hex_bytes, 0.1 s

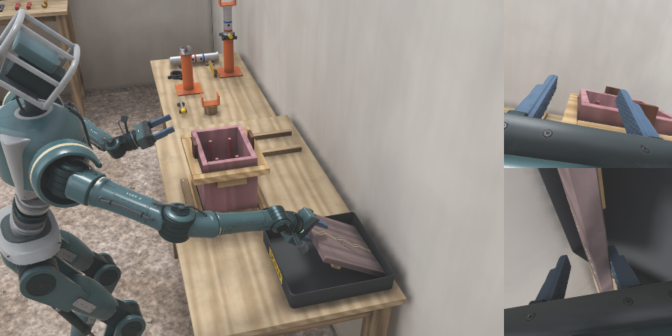R 200 1110 1296, 63 63 46, -63 76 -17, 50. L -297 946 1693, 91 -34 23, 25 0 -97, 80. Base. Camera 1241, 0 56 83, 100 0 0

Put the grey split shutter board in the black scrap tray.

80B8738237A87FC81B754800800800800800800466800800800
